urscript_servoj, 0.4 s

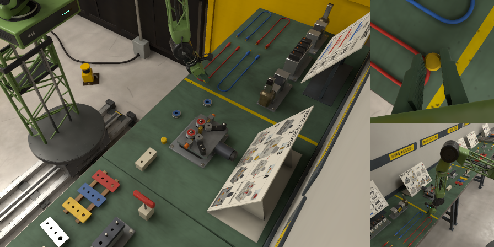R joints -19 62 113 -25 -27 4, 841 314 23, 41 34 -85, 64 -76 0, 22. Torso joints 870. Base. Camera 1310 -701 1040, -32 55 -77, 86 51 1
servoj([-0.3262, 1.0838, 1.9643, -0.4409, -0.4743, 0.0760])
rq_move(200)
set_torso([0.870])
set_base([0.000, 0.000, 0.0000])

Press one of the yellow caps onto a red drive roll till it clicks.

servoj([-0.2597, 1.0278, 1.9741, -0.4098, -0.4281, 0.1054])
rq_move(255)
